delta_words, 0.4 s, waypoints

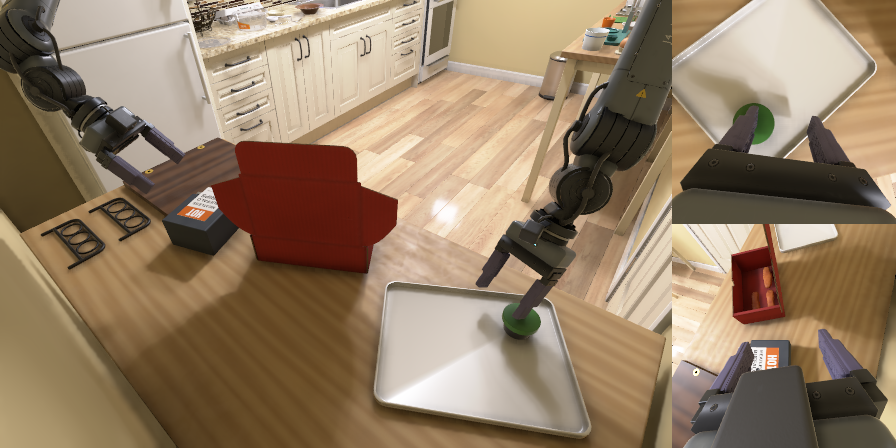R -348 348 596, 68 72 -15, -22 0 -98, 94. L 256 515 404, -44 86 -26, -47 3 88, 70. Base. Camera 1430, -4 64 77, 100 6 0

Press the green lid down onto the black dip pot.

R left 1 up 1 away 1 tipaway 0 L right 13 up 10 near 20 tipaway 2 open 1 B500500500
